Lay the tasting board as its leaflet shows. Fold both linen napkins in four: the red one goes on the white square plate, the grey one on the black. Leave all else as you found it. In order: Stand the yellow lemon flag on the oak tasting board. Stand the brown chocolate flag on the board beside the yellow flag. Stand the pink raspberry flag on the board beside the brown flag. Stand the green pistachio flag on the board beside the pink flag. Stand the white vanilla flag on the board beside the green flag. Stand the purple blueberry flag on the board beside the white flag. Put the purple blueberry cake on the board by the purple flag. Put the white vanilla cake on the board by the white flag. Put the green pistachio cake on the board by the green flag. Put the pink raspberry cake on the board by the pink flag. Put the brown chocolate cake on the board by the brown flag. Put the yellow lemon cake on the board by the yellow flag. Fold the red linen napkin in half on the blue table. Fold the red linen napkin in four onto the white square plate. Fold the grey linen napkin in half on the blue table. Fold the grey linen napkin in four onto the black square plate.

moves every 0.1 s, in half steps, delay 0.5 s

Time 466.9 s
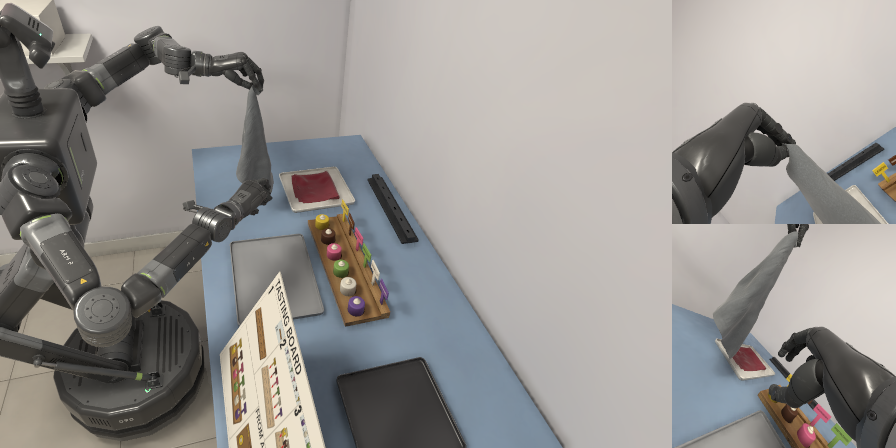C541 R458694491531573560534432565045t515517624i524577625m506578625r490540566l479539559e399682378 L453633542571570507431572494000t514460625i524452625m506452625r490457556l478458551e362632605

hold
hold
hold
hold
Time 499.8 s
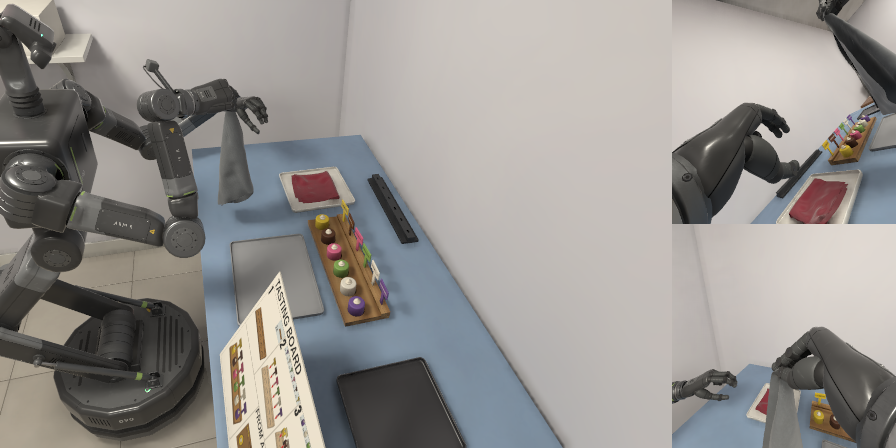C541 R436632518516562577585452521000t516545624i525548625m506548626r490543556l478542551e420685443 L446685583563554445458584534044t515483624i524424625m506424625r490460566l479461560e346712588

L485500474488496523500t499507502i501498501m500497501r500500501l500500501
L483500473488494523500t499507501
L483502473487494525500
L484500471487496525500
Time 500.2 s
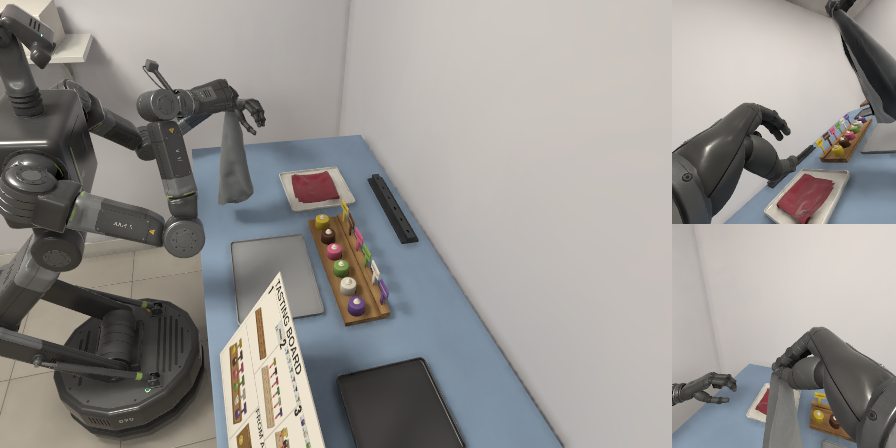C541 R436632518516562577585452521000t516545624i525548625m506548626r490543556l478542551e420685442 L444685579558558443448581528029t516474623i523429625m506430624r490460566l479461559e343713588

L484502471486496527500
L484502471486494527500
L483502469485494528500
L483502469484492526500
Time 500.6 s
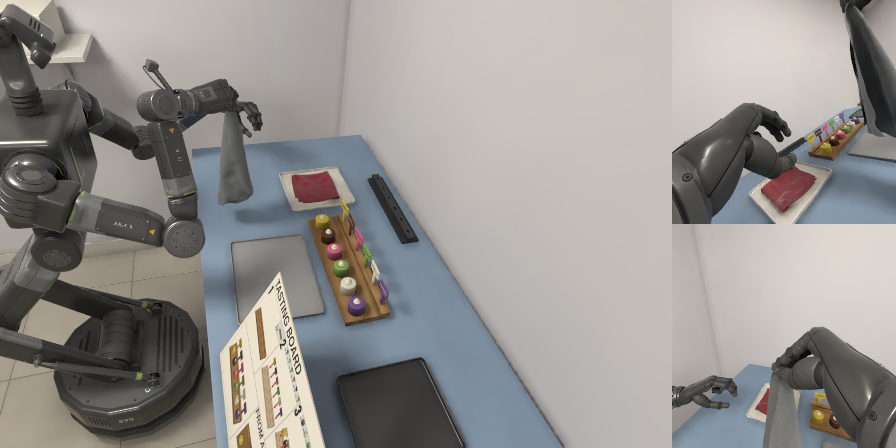C541 R436632518516562577585452521000t516545624i525548625m506548626r490543556l478542551e420685442 L441686575551562440434573519030t515475624i524430625m506430625r490460566l479461559e339714590

L483502469482490525500
L483504469481488522500
L482504466481486518500
L482504466480484515500
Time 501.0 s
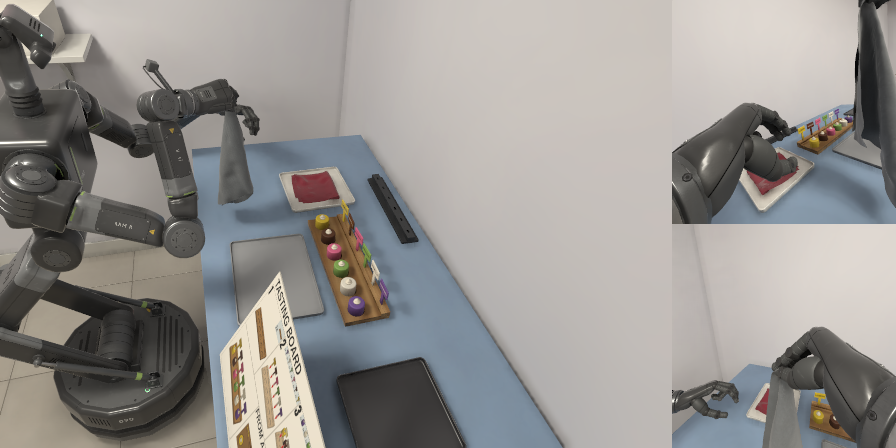C541 R436632518516562577585452521000t516545624i525548625m506548626r490543556l478542551e420685442 L438687569541564435421560510034t515478624i524429626m506429625r490460566l479461560e336713592

L484504467478482514500
L486506468480482515500
L486506468480484515500
L486504468480484515500
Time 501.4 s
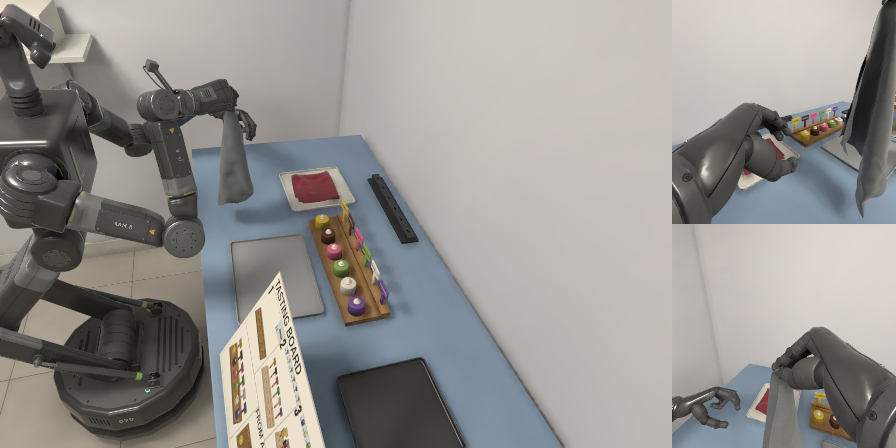C541 R436632518516562577585452521000t516545624i525548625m506548626r490543556l478542551e420685442 L434688563534562430411546497034t515478624i524429626m506429625r490460566l479461560e332714592

L485504469480484515500
L487504470483486514500
L488506473484488512500
L488504473484488512500
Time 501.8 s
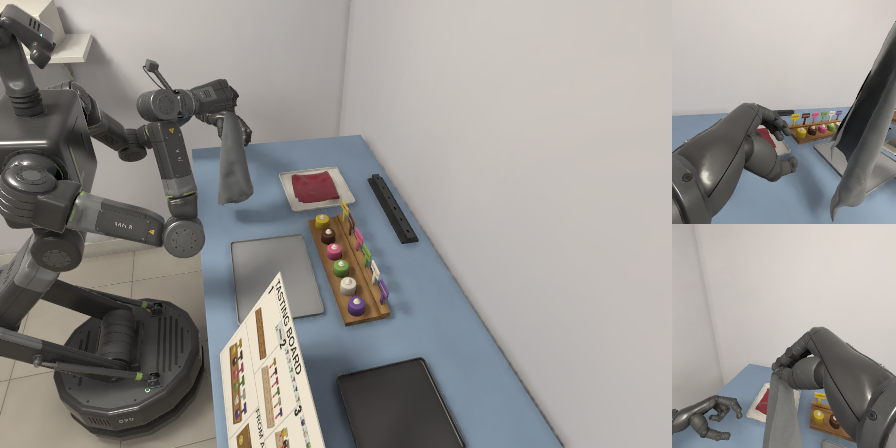C541 R436632518516562577585452521000t516545624i525548625m506548626r490543556l478542551e420685442 L431689556537556425408534480034t515478624i524429626m506429625r490460566l479461560e328717589

L488506473485488513500
L491504476486488511500
L492504479487490510500
L491502481490490509500
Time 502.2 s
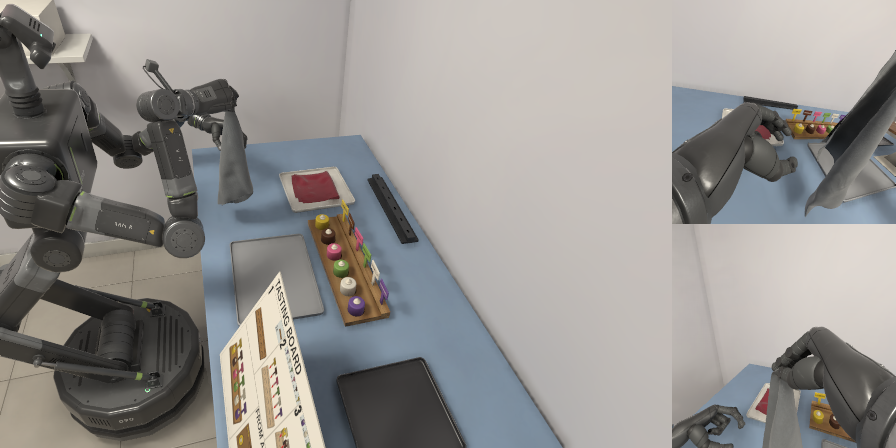C541 R436632518516562577585452521000t516545624i525548625m506548626r490543556l478542551e420685443 L429690550540549422408520466034t515478624i524429626m506429625r490460566l479461560e326721584

L492502483491492509500
L496498489494496504500
L498498495
L499498497500500500500
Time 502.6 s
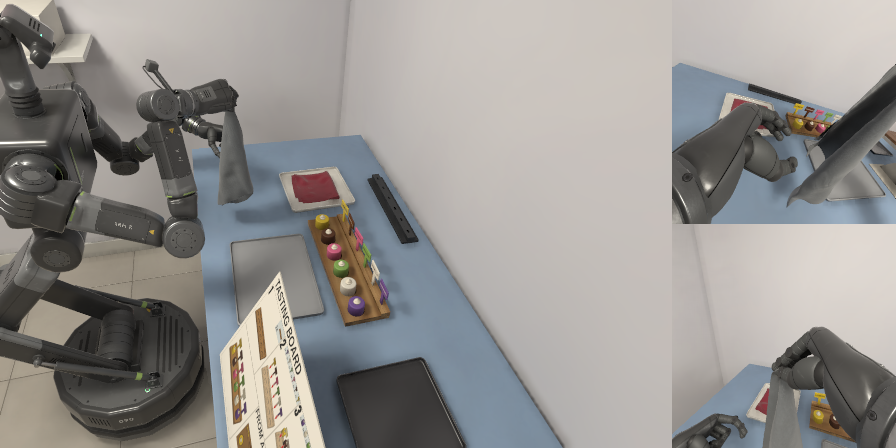C541 R436632518516562577585452521000t516545624i525548625m506548626r490543556l478542551e420685443 L427692545543544421410508456034t515478624i524429626m506429625r490460566l479461560e325725578

hold
hold
L503500493t500497500i500504500m500503500
L508502486i500503500m500501500
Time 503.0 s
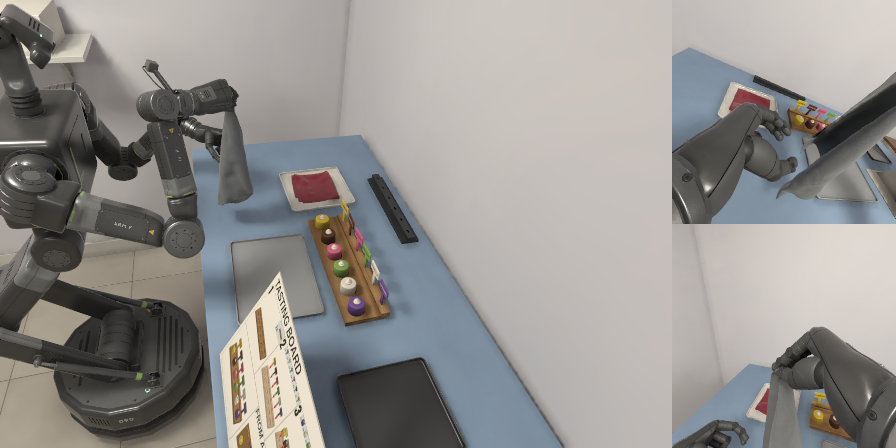C541 R436632518516562577585452521000t516545624i525548625m506548626r490543556l478542551e420685442 L426692542545541420413500451034t515478624i524429626m506429625r490460566l479461560e325727574

L513504481t501486497i499508498m500507498r500500498l500500498
L515504480t500498500i500501500m500502500r499500500l501500500
L517506477t501491498i499506499m500505499r500500499l500500499
L518506475t500504502i500498501m500499501r500500501l500500501
R498498499 L518508475t500504501
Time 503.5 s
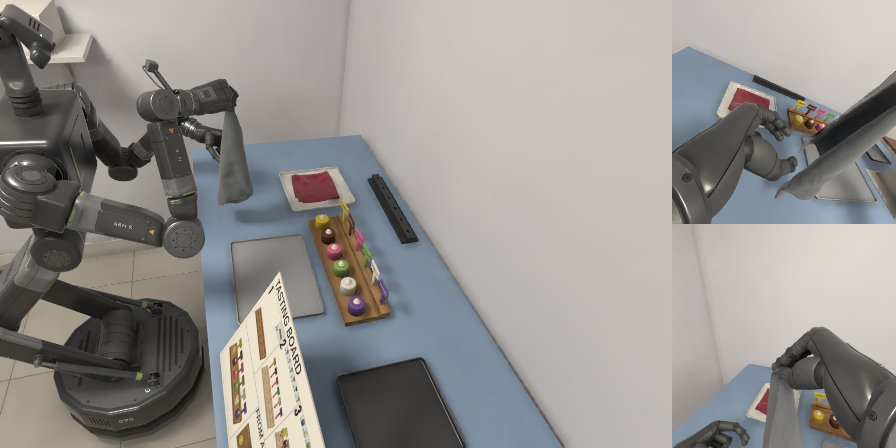C541 R436632518516562577585452521000t516545624i525548625m506548626r490543556l478542551e420685442 L426692541545541420413500451030t515476624i524431626m506430625r490460566l479461560e325727573

L518506475
L515504476
L514504478
L513504480
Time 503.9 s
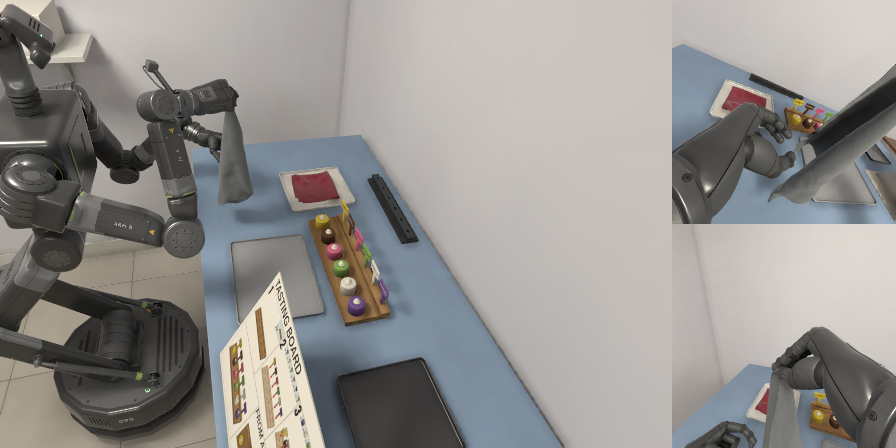C541 R436632518516562577585452521000t516545624i525548625m506548626r490543556l478542551e420685442 L429694537545541420413500451017t515468623i523437625m506435624r490460565l479461559e328728570

L511504485
L506500492
hold
hold
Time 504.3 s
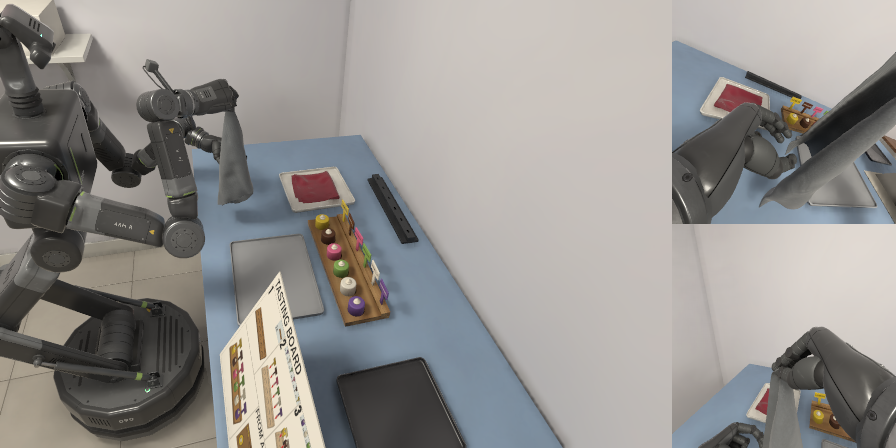C541 R436632518516562577585452521000t515545624i525548625m506548626r490543556l478542551e420685443 L433695532545541420413500451025t515473624i523433626m506433625r490460566l478461560e331729567

hold
hold
hold
L497500501
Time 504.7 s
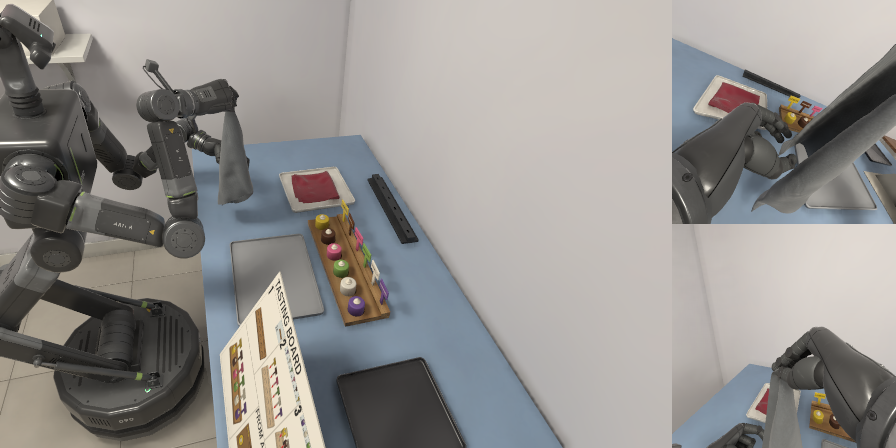C541 R436632518516562577585452521000t515545624i525548625m506548626r490543556l478542551e420685443 L435696530545541420413500451025t515473624i523433626m506433625r490460566l478461560e333729564

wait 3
Lt500495500i500506500m500505500
hold
Li500506499m500505500
Lt500496500i500506499m500505500
Li500505500m500505500
Lt500496500i500504500m500505500
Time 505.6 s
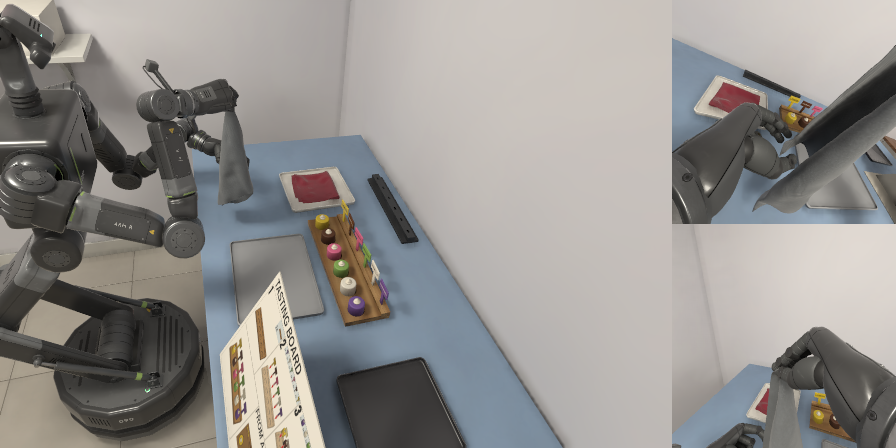C541 R436632518516562577585452521000t515545624i525548625m506548626r490543556l478542551e420685443 L435696530545541420413500451025t515473624i523433626m506433625r490460566l478461560e333729564

Lt500496500i500504500m500505500
Lt500496500i500505500m500505500
Lt500496500i500505500m500505500
Lt500496500i500505500m500505500
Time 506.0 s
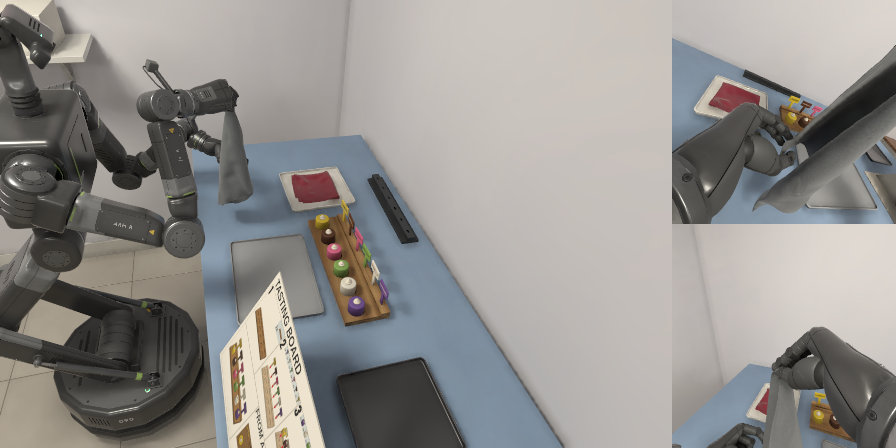C541 R436632518516562577585452521000t515545624i525548625m506548626r490543556l478542551e420685443 L435697530545541420413500451012t515468624i524441625m506440625r490460566l478461560e333729564

Lt500496500i500505499m500505500
Lt500494500m500505499
Lt500492500
Lt501484495i497508497m499508496r500500499l500500499
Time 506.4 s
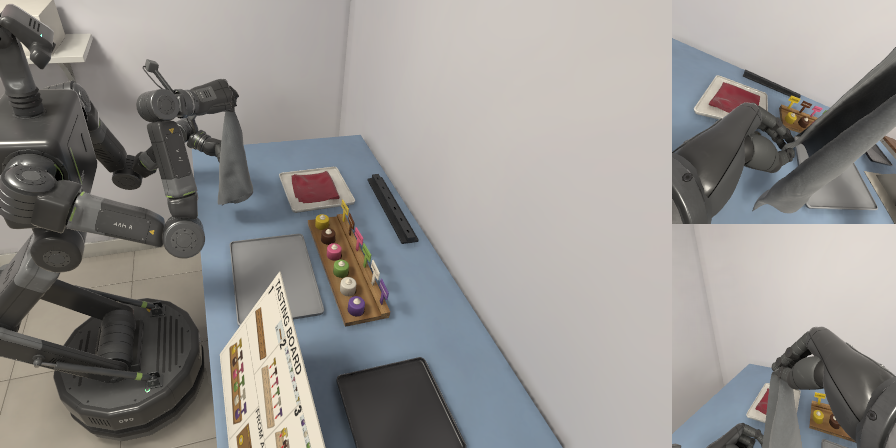C541 R436632518516562577585452521000t515545624i525548625m506548626r490543556l478542551e420685443 L435697530545541420413500451002t515463624i524447625m506446625r490460566l478461560e333729564

Lt503471487i495514494m498515492r500500497l501500497
Lt504459479i493520491m497520488
Lm498517489r500500497l501499497
L497496497i492517492r500500497
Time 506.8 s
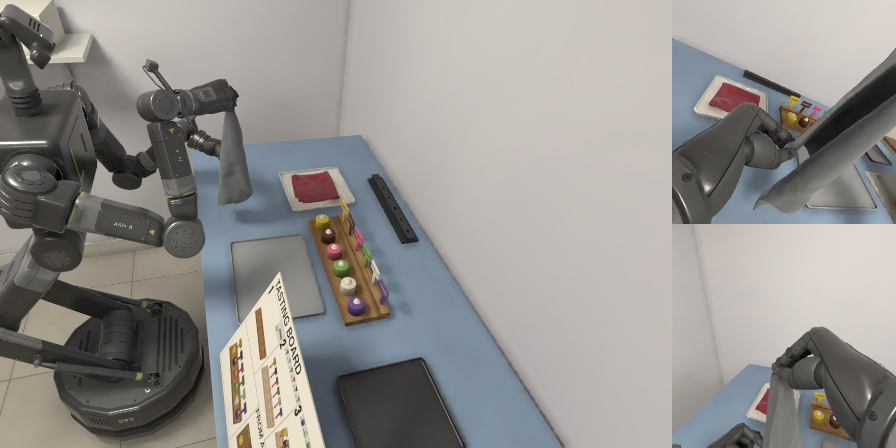C541 R436632518516562577585452521000t515545624i525548625m506548626r490543556l478542551e420685443 L435696530545541420413500451000t515463626i525450626m506450626r490460566l478461560e333729564

Li493518491r500500497l500500498
Lr500500497l500500498
Ll500500498
L498498499r500499497l500499498
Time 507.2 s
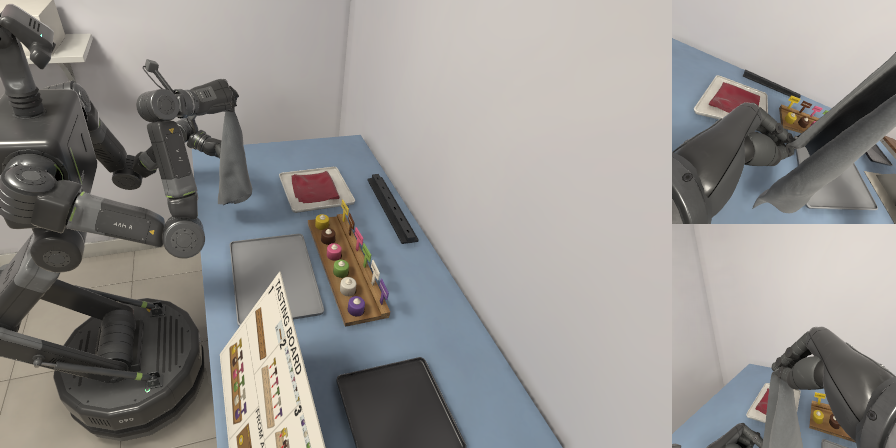C541 R436632518516562577585452521000t515545624i525548625m506548626r490543556l478542551e420685443 L435697530545541420413500451000t515459625i526452625m506454625r490460564l479461557e333729564

Lt503465481m498513491l500499498
hold
L498498499r500499499l500499499
Ll500499499
